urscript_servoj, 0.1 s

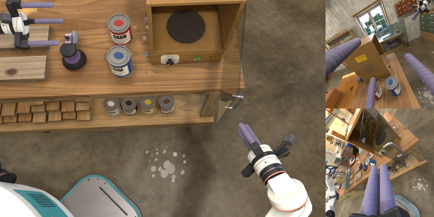R joints 137 63 47 91 145 55 -68, 704 -270 1276, 45 77 -45, 83 -55 -10, 9. L joints 139 107 66 117 -28 -50 137, 554 395 1330, 72 -69 -7, -69 -70 -21, 116. Torso joints 791. Camera 380 -232 2102, 24 21 -95, 67 -74 0
servoj([2.3918, 1.1077, 0.8278, 1.5850, 2.5363, 0.9572, -1.1943]) # right
rq_move(236) # right
servoj([2.4223, 1.8741, 1.1435, 2.0378, -0.4969, -0.8748, 2.3915]) # left
rq_move(0) # left
set_torso([0.791])

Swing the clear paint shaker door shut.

servoj([2.3019, 0.9659, 0.8785, 1.4427, 2.4965, 0.9272, -1.1090]) # right
rq_move(255) # right
servoj([2.4226, 1.8761, 1.1411, 2.0384, -0.4947, -0.8752, 2.3873]) # left
set_torso([0.792])
